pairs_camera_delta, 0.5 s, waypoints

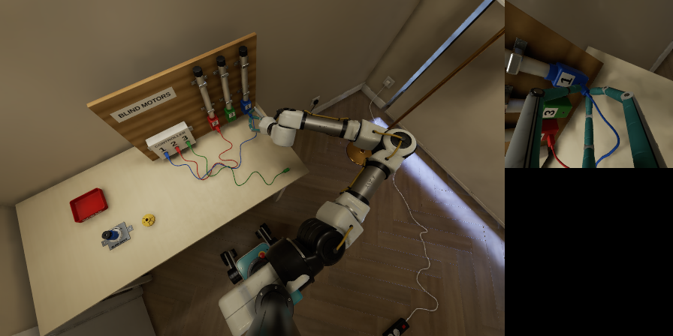R -1 -254 998, -43 -45 78, 30 75 59, 15, tips 0 -24 199, 8 4 200, -8 5 200. Camera 913, 0 -36 -93

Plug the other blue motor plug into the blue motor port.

position x=+0 y=-1 z=+0 grip=-9 thumb thumb_x=+0 thumb_y=-1 thumb_z=+0 index index_x=-10 index_y=-5 index_z=-3 middle middle_x=+10 middle_y=-7 middle_z=-4
